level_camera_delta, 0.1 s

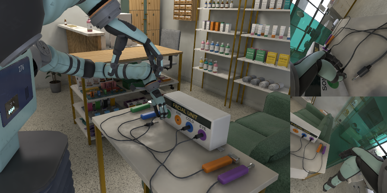R -23 135 477, 0 100 0, 100 0 8, 81, tips 13 -10 103, 18 89 104, 3 90 105. L 65 450 886, 12 99 7, -54 0 84, 19, tips 13 -23 104, 18 -55 105, 4 -55 105. Camera 503, 0 38 93, 100 0 0

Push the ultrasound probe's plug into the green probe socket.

R499500500500500500500 L500500500500500500492t500496500i500505500m500505500
